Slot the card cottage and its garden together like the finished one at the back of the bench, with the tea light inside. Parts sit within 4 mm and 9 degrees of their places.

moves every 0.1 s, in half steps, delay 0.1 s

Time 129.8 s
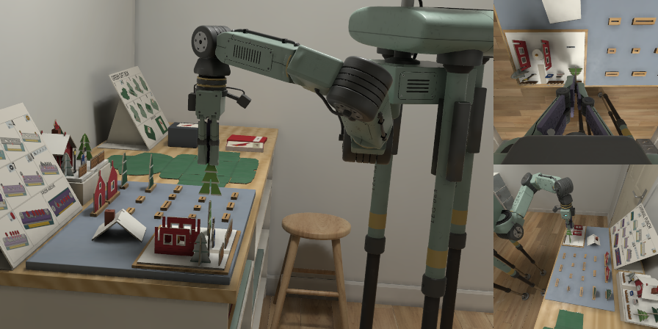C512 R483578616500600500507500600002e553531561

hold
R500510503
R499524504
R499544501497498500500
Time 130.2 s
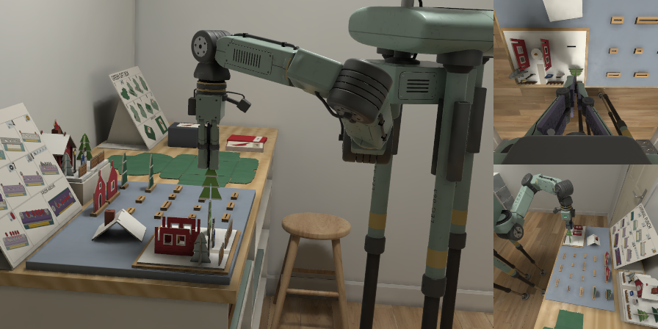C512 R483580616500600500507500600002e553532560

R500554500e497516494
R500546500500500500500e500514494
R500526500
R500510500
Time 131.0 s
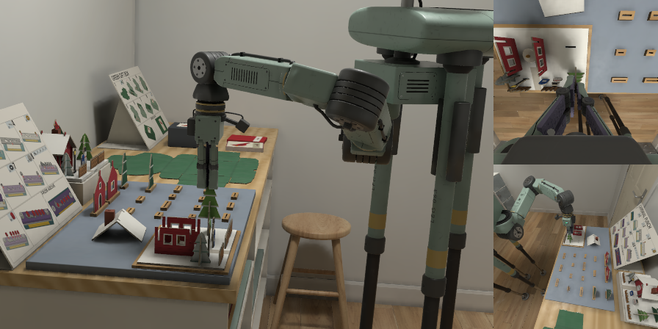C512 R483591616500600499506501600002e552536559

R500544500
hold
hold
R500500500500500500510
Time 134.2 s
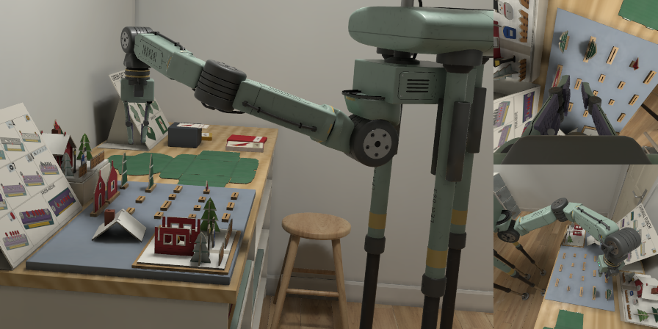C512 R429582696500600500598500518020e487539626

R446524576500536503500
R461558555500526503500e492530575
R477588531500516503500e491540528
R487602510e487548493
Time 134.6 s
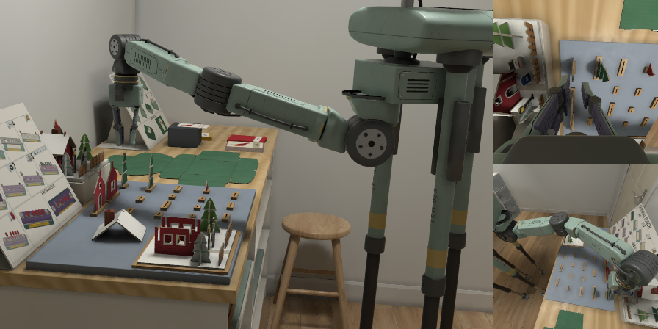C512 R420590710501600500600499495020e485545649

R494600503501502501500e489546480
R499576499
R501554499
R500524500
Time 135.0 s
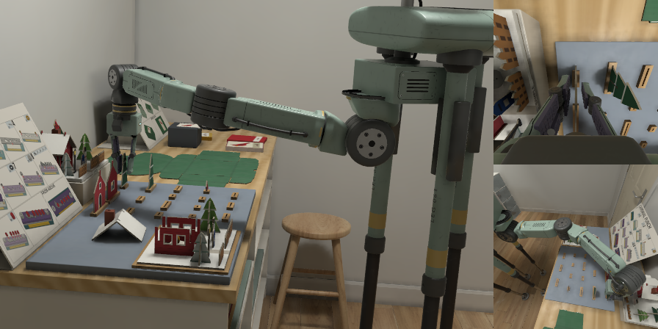C512 R419609711500600500600500493020e483554647

R500506500
hold
hold
R500500500500500500480
hold
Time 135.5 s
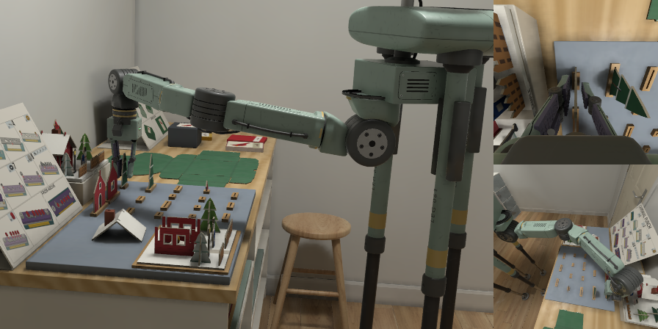C512 R419610711500600500600500493020e483556646

hold
hold
hold
hold
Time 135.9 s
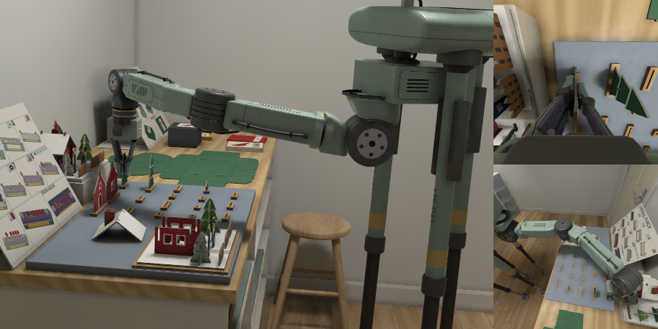C512 R419610711500600500600500493003e483556646

R500498500
R500484500
R503468494
R516464468
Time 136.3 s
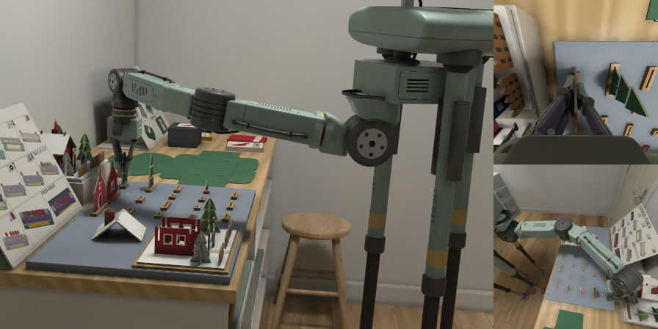C512 R419609711500600500600500493002e483555646

R530470437500500497500e503478421
R540478413500500494500e511480394
R545484406500500494500e516486391
R547490406500500494500e522490394
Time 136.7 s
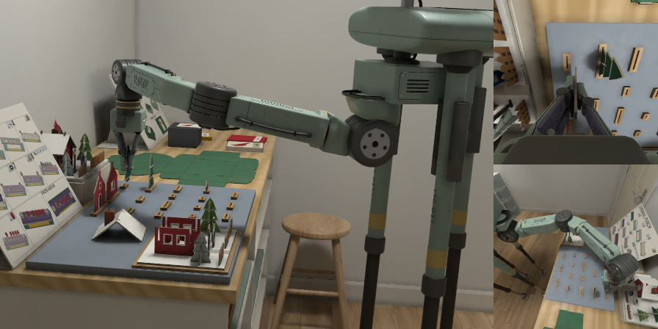C512 R424603699500600500600500493002e484551632

R547492403500500494500e528492397
R549492401500500494500e533494400
R549492401500500494500e536494408
R547494403499500493500e543498410
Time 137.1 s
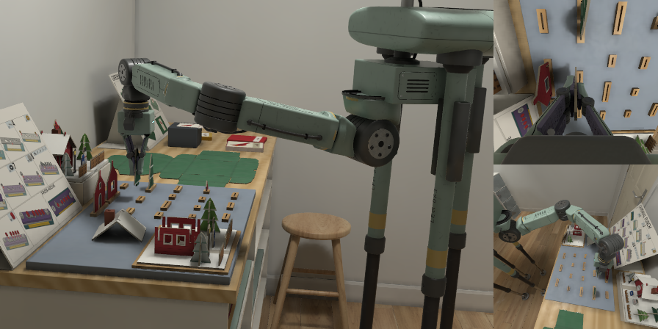C512 R434601680503600501600497493002e489549610

R547494403e547496414
R547496406500498494500e550500420
R547496406500500494500e553500425
R547496403500500494500e559502426
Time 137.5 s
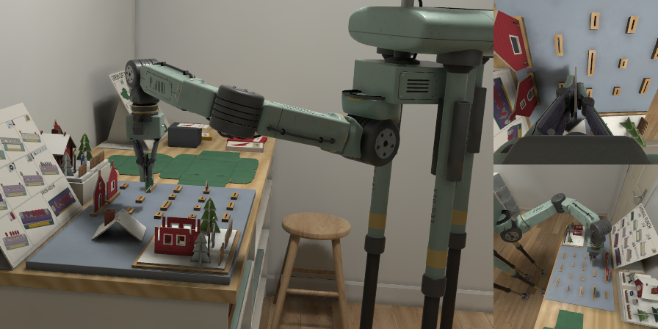C512 R444599660505600501600495494002e499548591

R549496401499500496500e561504428
R546498404499500496500e564504434
R546502404500500494500e567504440
R547504403500500494500e571510441
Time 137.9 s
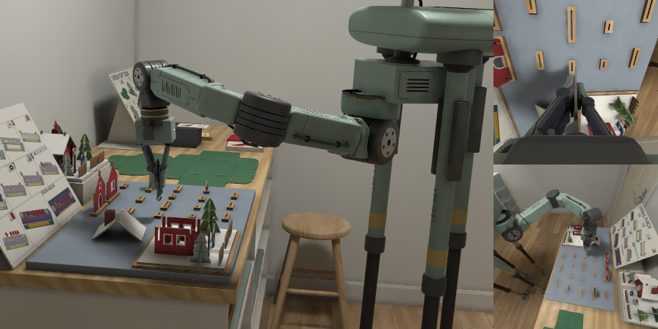C512 R454599640508600500599492494002e512549576

R547508406500500494500e574504447
R542516414e572480460
R537526424499500496500e565482467
R523532452e538502479
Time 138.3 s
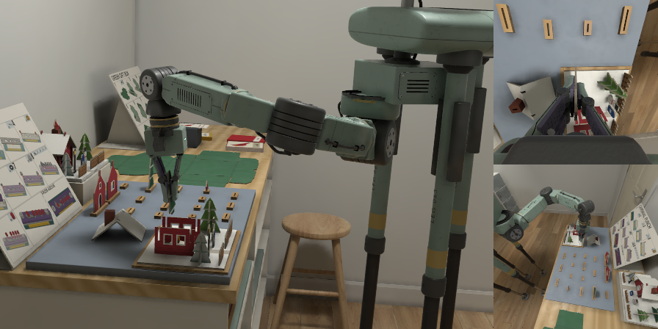C512 R463601620511599501599489494002e528549565

R507534485e513514490
R500522500
hold
R500500500
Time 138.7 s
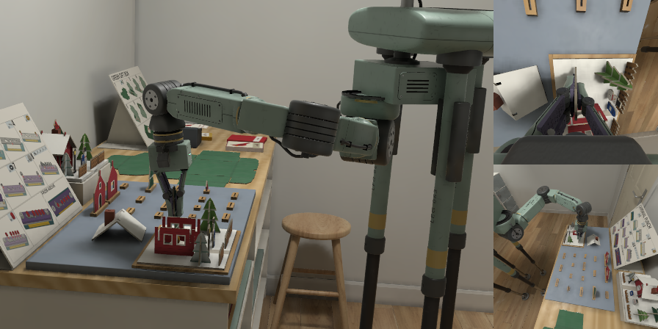C512 R466607614512599500599488494002e533550562

hold
hold
R500506500
R499514499
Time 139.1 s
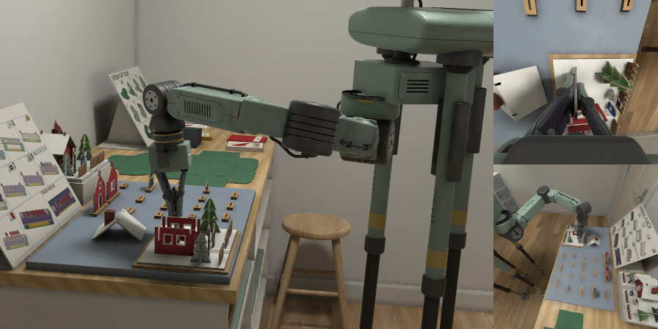C512 R466607614512599500599488494002e533550562

R496512499
R494506500
R492504500
R492504500500500503500
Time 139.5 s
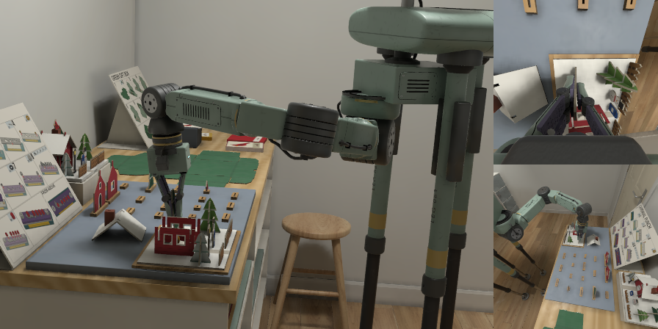C512 R466608614513599500599487494003e532551562

R499504499501500513500
R504504499501500521500
R506506500503500520500
R506508500501500513500
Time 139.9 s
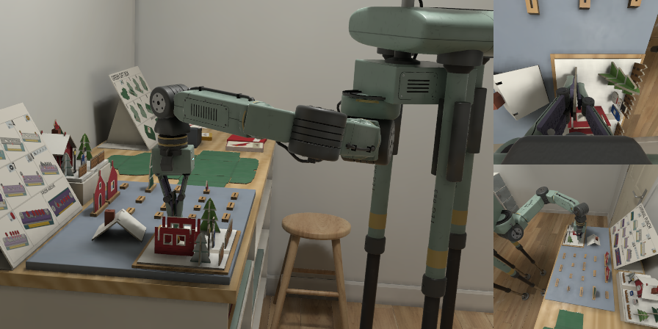C512 R466609614504600501600496494003e536552560

R503508500
R503506500500500503500
hold
hold
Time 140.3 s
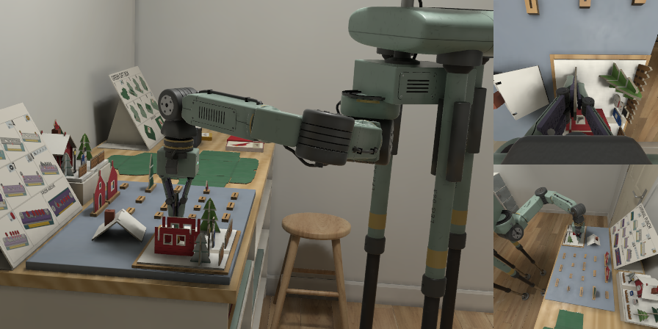C512 R467610614499600501600501493002e539553558

hold
R499502499500498500510
R499502499500500500508
hold
hold
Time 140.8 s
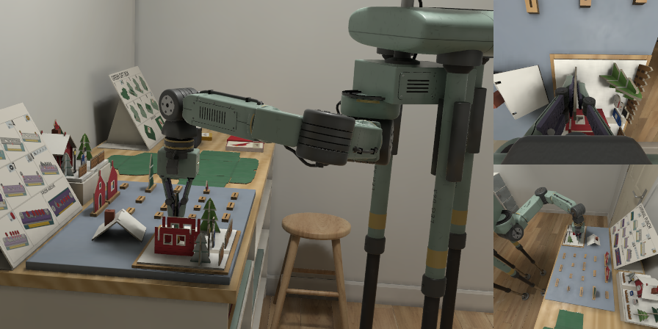C512 R467610613499600501600501494009e539553558

hold
hold
hold
hold
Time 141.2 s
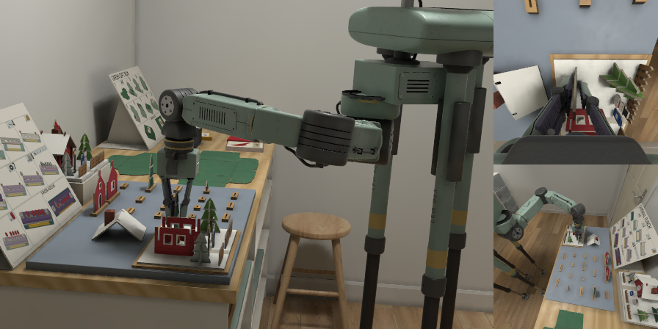C512 R467610613499600501600501493014e539553558

hold
hold
R501482501500500500506
R501462501e501476504
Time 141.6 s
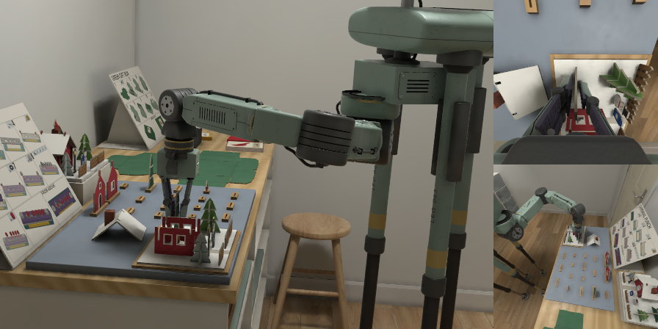C512 R467610613499600501600501493014e539553558

R500432500e500462508
R497412503e496456513
R496402516e486452520
R491402531e477448525
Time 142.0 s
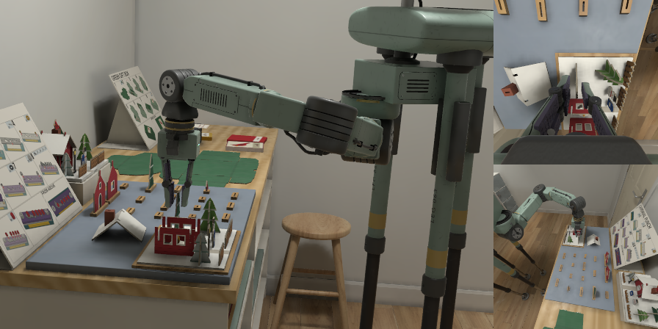C512 R467598614499600501600501494020e539546560

R483428559e454456536
R474458585e437464545
R468484602e426474553
R469498603e426482556
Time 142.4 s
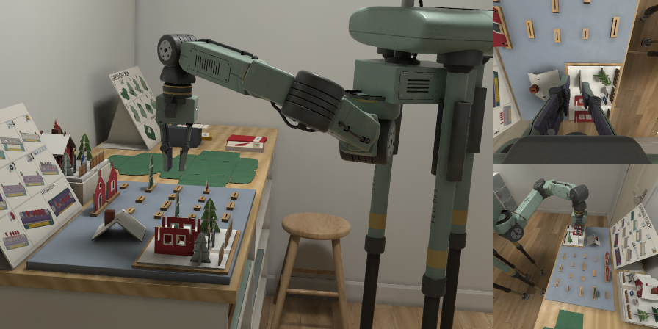C512 R463582625499600501600501493020e531537567

R469504606500500500500e426488559
R468504607e427488566
R469504606e432490570
R468504604e434494573
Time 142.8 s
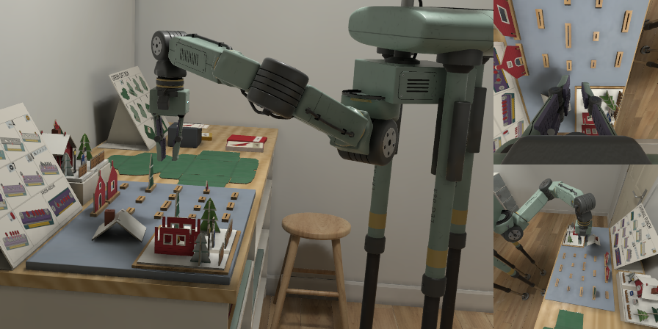C512 R457582648500600500600500493020e515534580

R468504607e436496580
R468504604e441498583
R469504606500500500500e446500587
R468502604e450502592
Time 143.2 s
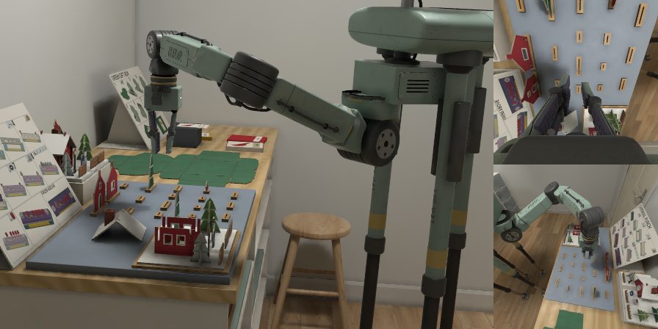C512 R450583670500600501600500493020e502533596

R468502604e454504596
R468504604e461508594
R468508604e465512599
R469514600e472516597
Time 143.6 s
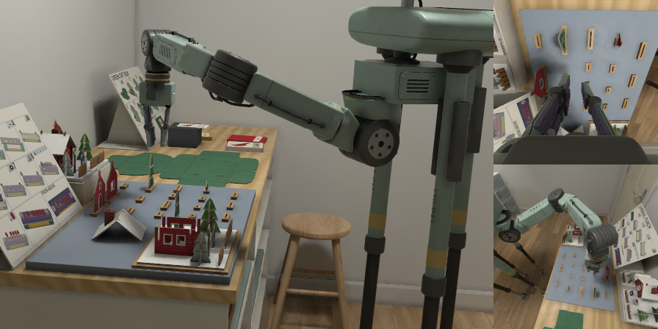C512 R443583692501600500600499494020e492533617

R475536583e477524579
R481558561e481534552
R488560531e489530520
R494548508
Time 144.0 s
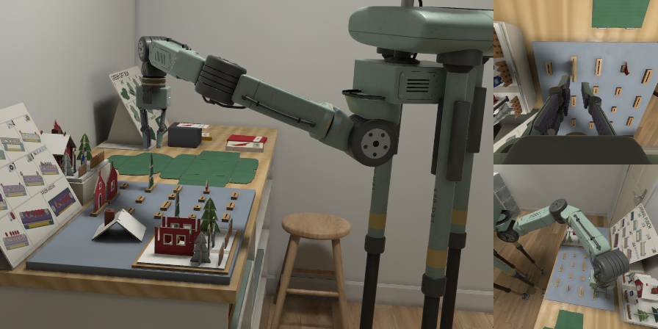C512 R439590710501600500600499494020e487538635

R499524499
hold
hold
R500500500
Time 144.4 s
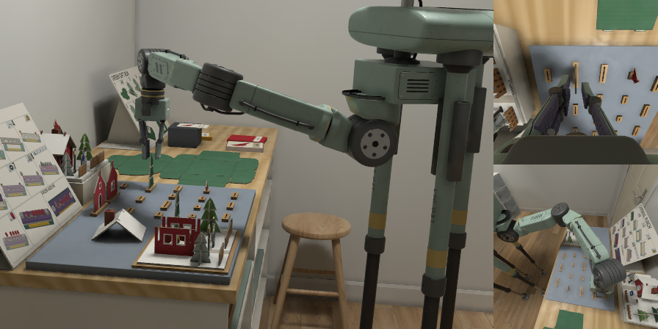C512 R438596711500600500600500494020e486541635

R500500500500500500480
hold
hold
hold
hold
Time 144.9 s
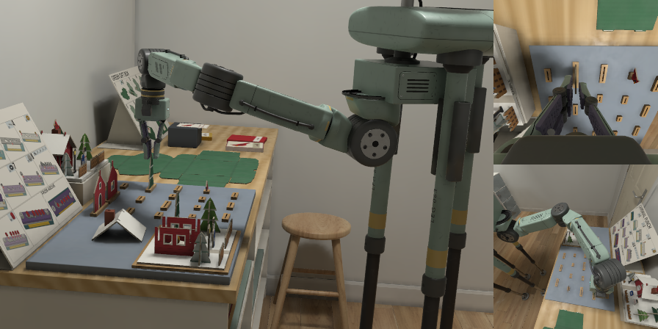C512 R438596711500600500600500494007e486541635

hold
hold
hold
R500482500
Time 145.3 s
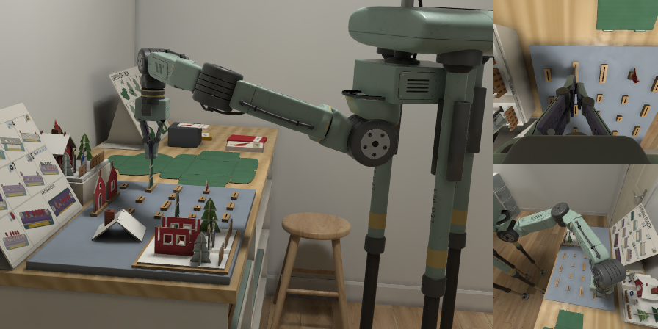C512 R438596711500600500600500494003e486541635

R503464494500498500500
R509452469500486500500
R516452439500472500500e520464444
R520458421500464500500e527460425
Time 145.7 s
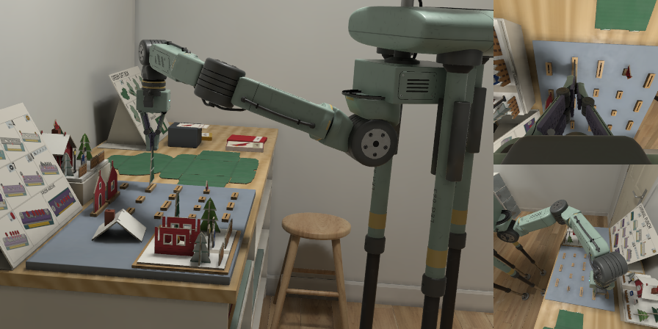C512 R439589707500600500600500500002e487539633

R525466417499462499500e525480422
R526472415500460497500e522500420
R523476415500460497500
R523478413499460499500
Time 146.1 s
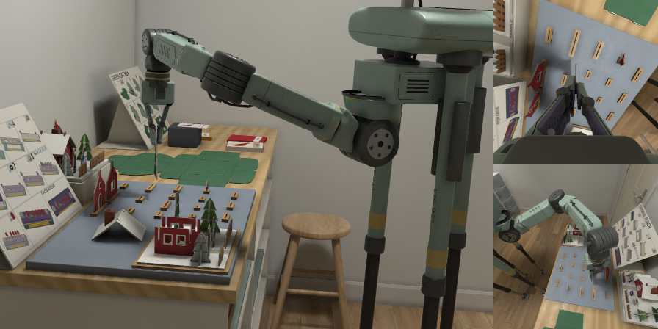C512 R444582690499600501596500528002e492534616

R523478415499462499500e540480430
R523480415500462500500e543482430
R525480417500462500500e537502432
R523480418500460497500e536512437
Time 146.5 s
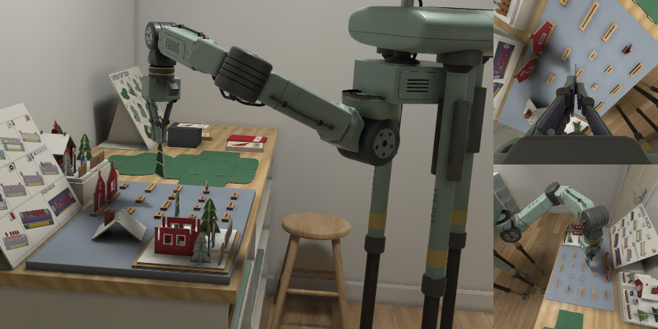C512 R449577672499600501585501553002e500531601

R523480415500460497500e543500441
R523480415499460499500e551488444
R525480417499462499500e554486447
R522482417499462499500e557488450
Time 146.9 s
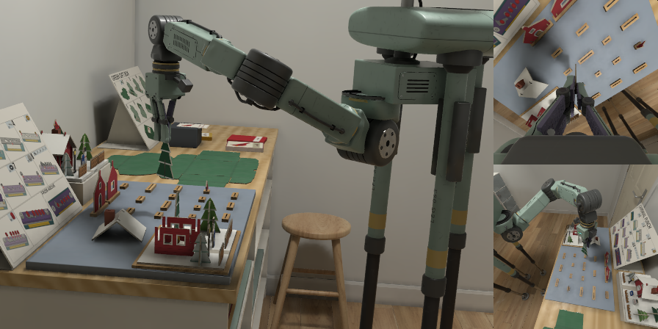C512 R454573654499600501565500576002e510531587

R522482417500462500500e558488454
R525484417500462500500e563488455
R525482414500460500500e563490458
R523484415499460499500e560490464
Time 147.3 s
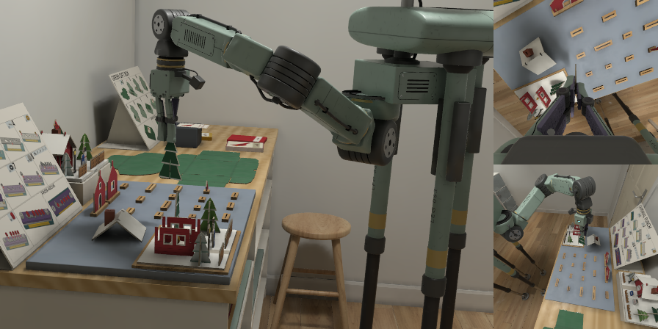C512 R459569637499600501542500591002e522528577

R523486415499460499500e561492468
R523488418500462500500e557494472
R522494422500464500500e555496474
R515510449500476500500e536502482
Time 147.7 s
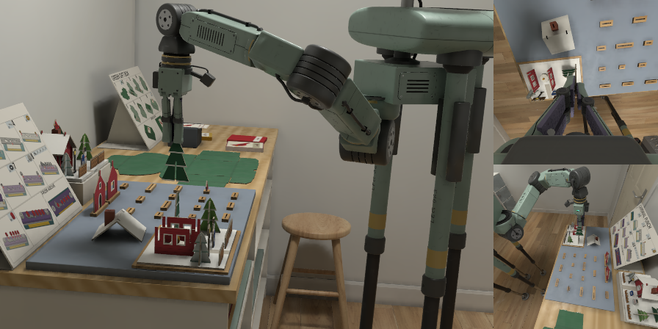C512 R464566619499600501514500599002e535527569

R507524473499488499500e517508489
R501520493e504506496
hold
hold
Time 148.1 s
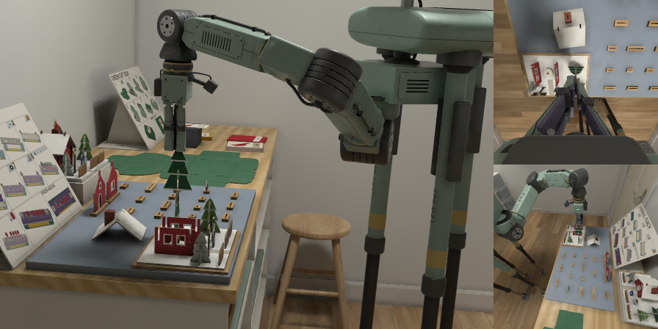C512 R465570614499600500506500600002e541528567

hold
R499510501
R499526501
R499554501499500501500
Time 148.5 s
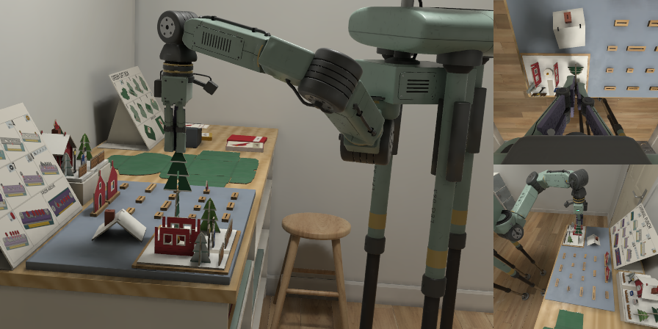C512 R465571614499600500506500600002e540528566

R500572500e500528486
R500560500e500522489
R500532500e500512494
R501512501e500506497
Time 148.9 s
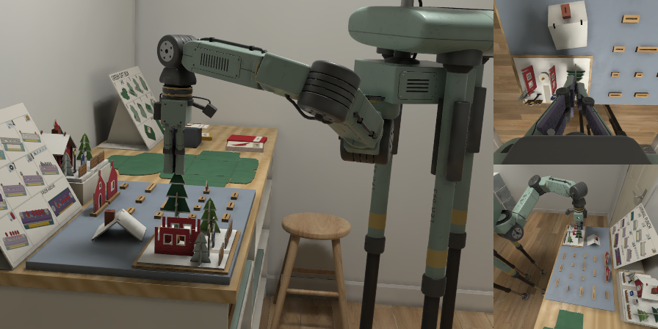C512 R465583614499600499506501600002e540533564

Re501504499
R499510499
hold
hold
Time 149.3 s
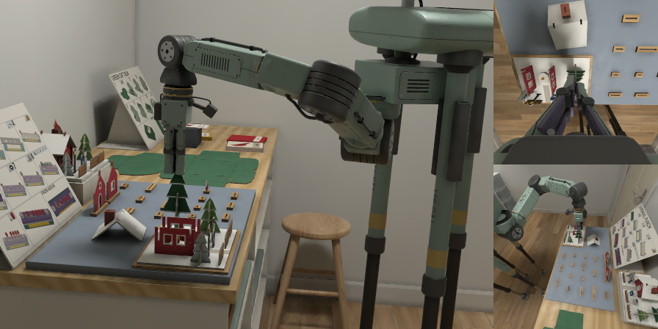C512 R465583614499600499506501600002e540533564

R500502497
R500496497
R500494497
hold
R500506500
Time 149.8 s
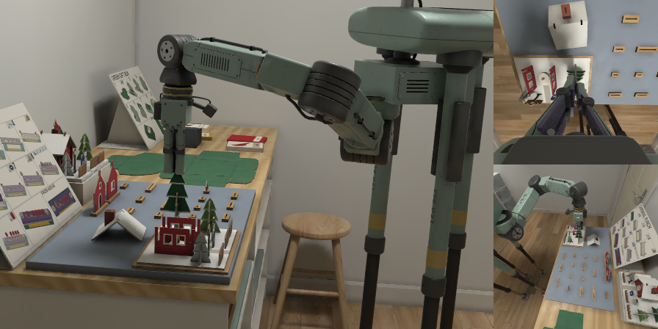C512 R465582614498600499506501600002e540533564

R500514500
R500512500
hold
hold
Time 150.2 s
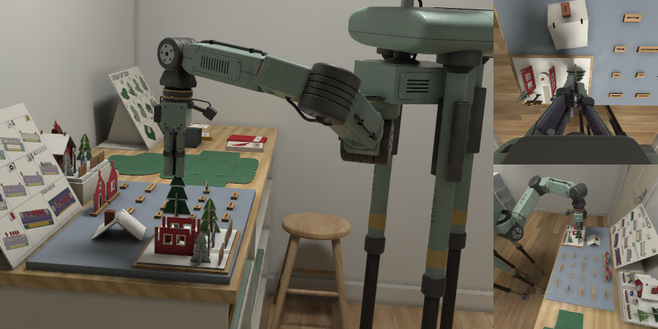C512 R465584614499600499506501600002e540534564

hold
R500536500
R500566500e499526490
R501554501
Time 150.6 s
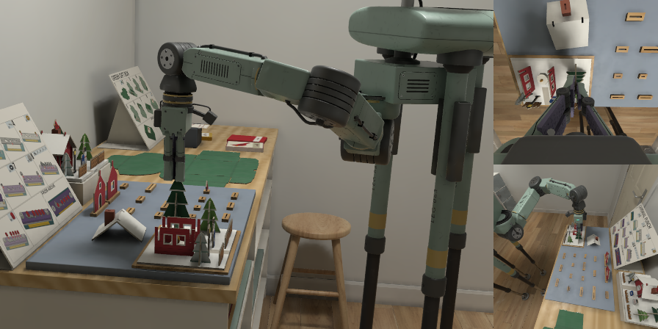C512 R465589614499600499506501600002e540535563

hold
hold
R500500500
R499502499501500499510
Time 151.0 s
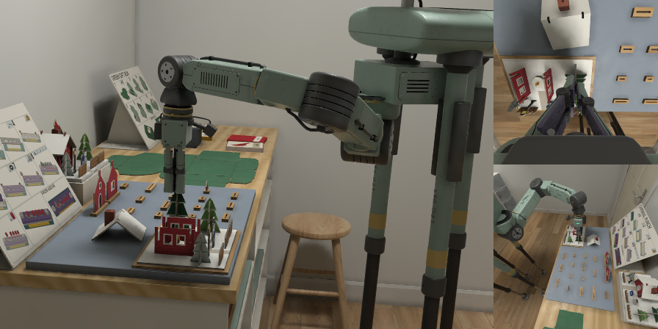C512 R465593614498600499506501600002e540538562

R500500500500500500508
hold
hold
hold
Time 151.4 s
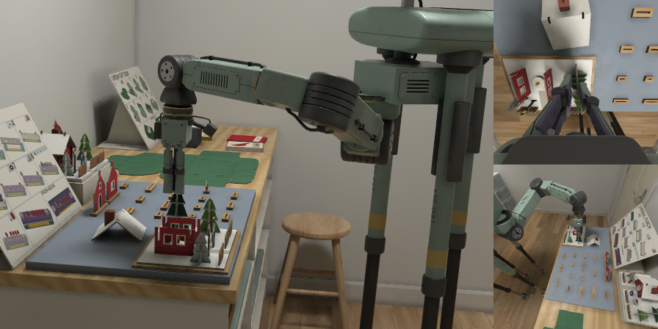C512 R465593614498600499506501600013e540538562

hold
R500486500501500499506
R497470503500502500500
R486462520500514500500
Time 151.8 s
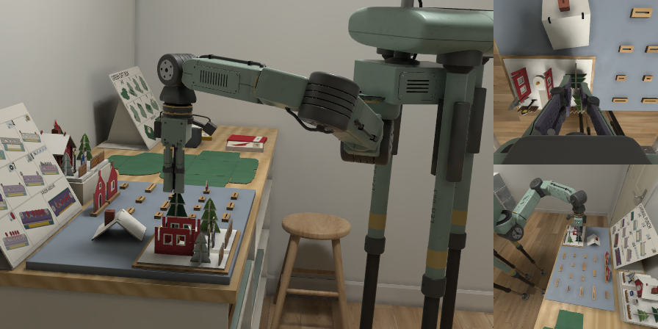C512 R465591614499600500506500600018e540538562

R471464539500526500500e457486525
R461478552500534500500e445492529
R461492555500536500500e440500531
R460498556500538500500e439508532
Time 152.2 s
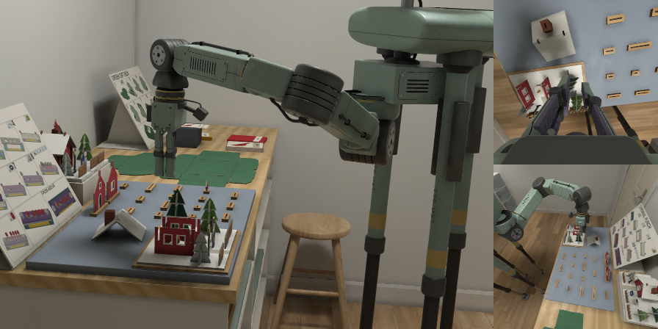C512 R459585622499600500525501597020e533535567

R460500553500538500500e443508533
R460498556500538500500e443508536
R460498556500536500500e446506539
R460498556500538500500e447510541
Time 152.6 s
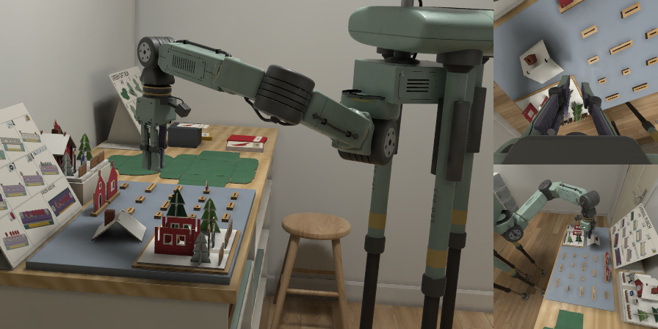C512 R451585634499600500551500586020e520537574

R460500556500538500500e450508543
R460500553501536501500e453506543
R460498556500536503500
R460498556500538503500
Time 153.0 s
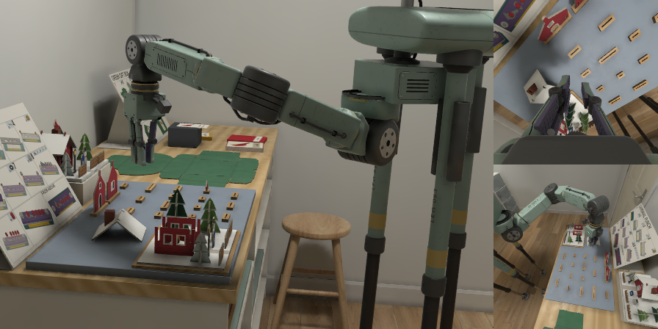C512 R442584645500600500572500569020e509538583

R461500555500538500500
R460500553500536500500
R460498556500538500500e463502559
R461498555500536503500
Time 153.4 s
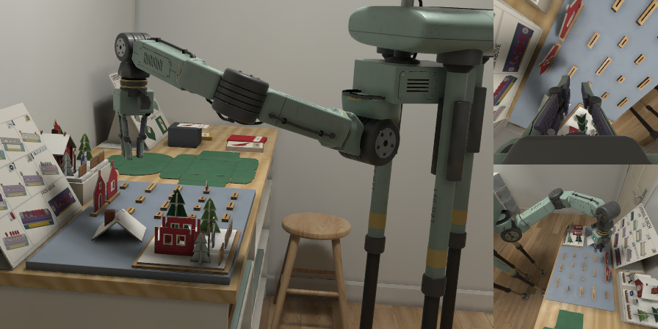C512 R434584657500600500588500547020e499541595

R460498556500538503500
R460498556500538500500
R460500556500536500500
R460502556501536501500e474504568
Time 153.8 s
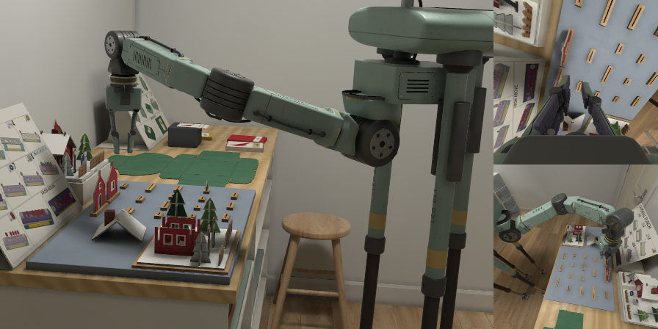C512 R426584669501600500598499521020e492542608

R463510553500536503500e478502566
R466534545500532503500
R474562534499524501500
R486584517500512500500
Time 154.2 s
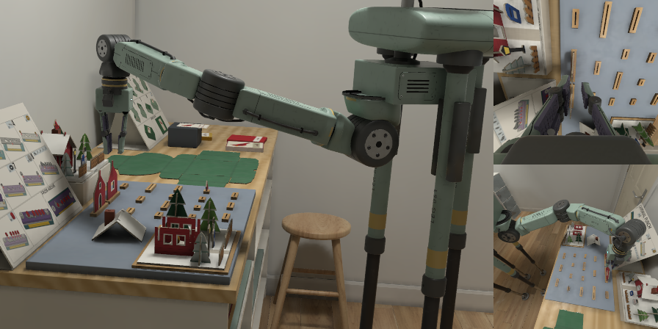C512 R418589679500600500600500497020e487544622

R497588506
R500572500e499532482
R500548500e500516489
R500522500
